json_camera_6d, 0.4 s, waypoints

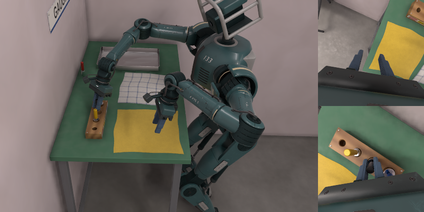R -295 1 1571, -29 89 36, -72 -45 53, 15. L -8 75 1283, -31 78 54, -17 -61 78, 44. Base. Camera 1037, 5 -80 -60
{"right": {"position": [-0.295, 0.001, 1.571], "rotation": [-0.635, 0.107, -0.765, -0.718, -0.448, 0.533], "gripper": 0.015}, "left": {"position": [-0.008, 0.075, 1.283], "rotation": [-0.937, -0.149, -0.317, -0.166, -0.607, 0.777], "gripper": 0.044}, "base": [0.000, 0.000, 0.000]}

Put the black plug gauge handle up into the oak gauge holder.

{"right": {"position": [-0.296, 0.010, 1.578], "rotation": [-0.635, 0.106, -0.765, -0.718, -0.448, 0.533], "gripper": 0.000}, "left": {"position": [-0.008, 0.075, 1.283], "rotation": [-0.937, -0.150, -0.317, -0.166, -0.607, 0.777], "gripper": 0.044}, "base": [0.000, 0.000, 0.000]}
